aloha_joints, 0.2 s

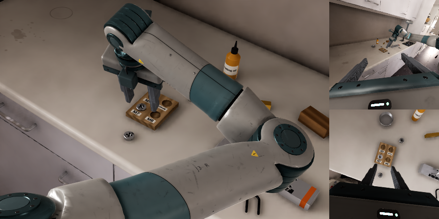R joints 61 69 -48 121 -110 102 76, 550 -452 997, 28 -15 -95, -54 -84 -2, 52. L joints 62 37 -31 94 -61 75 -24, 627 99 1196, -3 -96 -28, -96 -5 28, 128. Torso joints 694. Camera -245 -336 1727, 71 -15 -68, -15 -99 6
[1.080, 0.645, -0.546, 1.645, -1.058, 1.317, -0.422, 1.00, 1.067, 1.204, -0.841, 2.118, -1.921, 1.786, 1.332, 0.41, 0.694]

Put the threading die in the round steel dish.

[1.080, 0.645, -0.546, 1.647, -1.057, 1.317, -0.421, 1.00, 1.051, 1.144, -0.874, 2.041, -1.971, 1.812, 1.384, 0.41, 0.694]
